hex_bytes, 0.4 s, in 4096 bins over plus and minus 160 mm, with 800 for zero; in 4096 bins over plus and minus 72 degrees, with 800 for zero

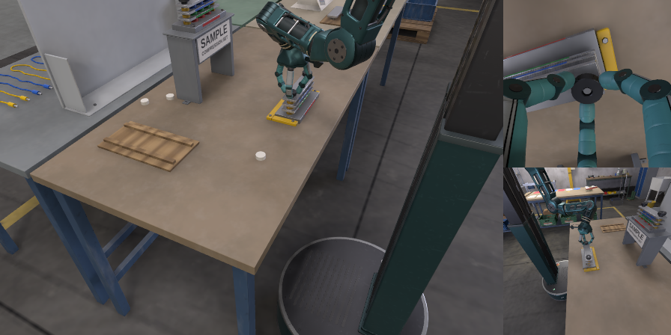R 117 542 1009, 1 100 0, -96 1 -28, 31, tips 0 -24 152, 20 12 152, -20 12 152. Base. Camera 1442, -1 65 76, 100 2 0

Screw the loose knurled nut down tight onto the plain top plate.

800800800800800800B5F8007BC80285983F80C7A983780A800800800
